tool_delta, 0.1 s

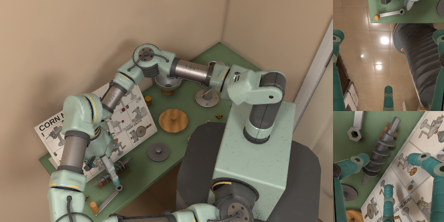R -231 1136 644, -1 100 0, -66 0 75, 70, tips 0 -43 147, 37 22 147, -37 22 147. L -193 872 497, 0 100 0, 31 0 95, 142, tips 0 82 147, 71 -41 147, -71 -41 147. Base. Camera 1227, 0 79 62, 100 0 0

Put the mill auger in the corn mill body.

R499500499500500500501t500500500i500500500m500500500 L500500500500500500500 B500500500
